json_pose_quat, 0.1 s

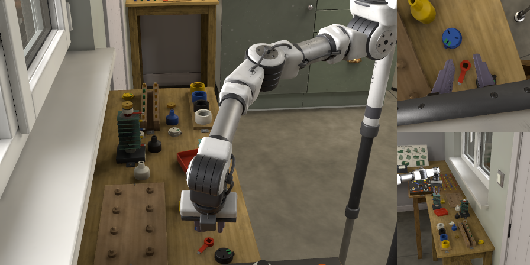R 702 384 47, -7 -45 -89, -99 15 0, 34. Base. Camera 795 1219 737, -7 -87 -48, -100 8 0
{"arm": {"position": [0.702, 0.384, 0.047], "rotation": [0.177, 0.633, -0.738, 0.150], "gripper": 0.034}, "base": [0.000, 0.000, 0.000]}

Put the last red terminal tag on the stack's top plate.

{"arm": {"position": [0.703, 0.387, 0.045], "rotation": [0.174, 0.626, -0.745, 0.147]}}
